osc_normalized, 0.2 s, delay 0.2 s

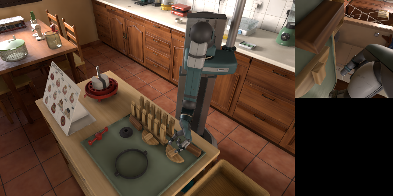R 610 -124 899, 51 -66 -56, 79 61 0, 23, tips 15 20 124, 15 73 125, 6 43 74. Base. Camera 1242 -128 1715, -76 -15 -63, -17 98 -2

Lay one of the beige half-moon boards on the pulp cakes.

[0.003, 0.002, -0.004, 0.000, 0.000, 0.000, 0.52, 0.000, 0.000, 0.000, 0.000, 0.000, 0.000, 0.000, 0.000, 0.000, 0.000, 0.000, 0.000]
